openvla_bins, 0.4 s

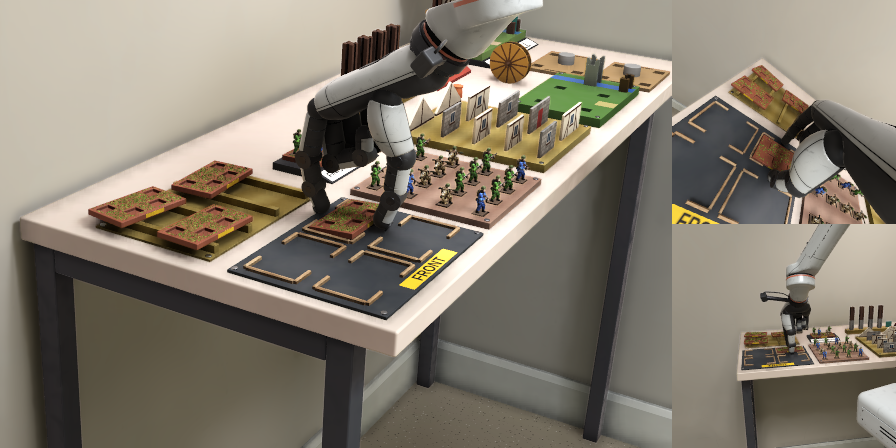R 19 -22 1251, -4 92 40, -87 -23 45, 35, tips 21 29 177, 22 108 178, 9 64 89, -14 60 80, -31 59 73. Camera 501, 5 -92 -40

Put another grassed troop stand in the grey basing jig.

103 112 112 128 130 129 68 128 127 128 128 126 128 128 127 135 128 125 136 127 127 132
